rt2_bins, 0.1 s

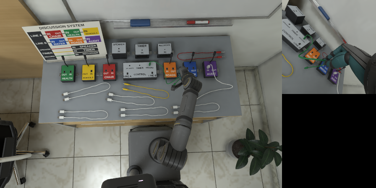R 446 -105 254, -1 -4 -100, 100 0 -1, 0, tips 14 35 104, 19 41 105, 5 38 53. Base. Camera 113 136 1280, 23 -2 -97, -4 -100 2

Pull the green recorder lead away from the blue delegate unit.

0 128 120 120 128 128 128 255 128 128 128 128 128 128 128 128 128 128 128 128
